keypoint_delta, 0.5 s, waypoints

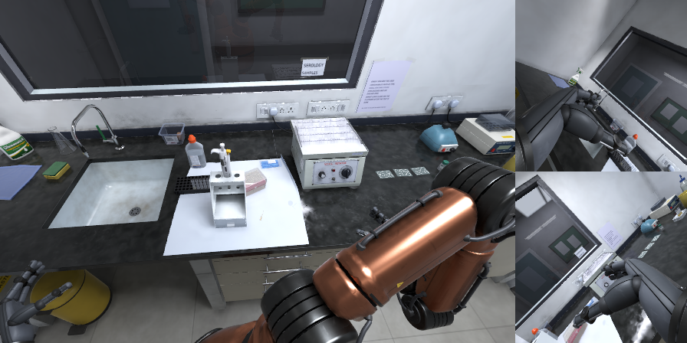R 302 530 341, -72 -7 69, 69 4 72, 81, tips 13 -10 103, 18 89 104, 3 90 105, -11 90 102. L -438 490 181, 42 -8 90, 91 9 -41, 81, tips 13 10 103, 18 -89 104, 3 -89 105, -11 -90 102. Camera 803, 0 70 71, 100 0 0

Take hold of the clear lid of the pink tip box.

R500630500 L500630500
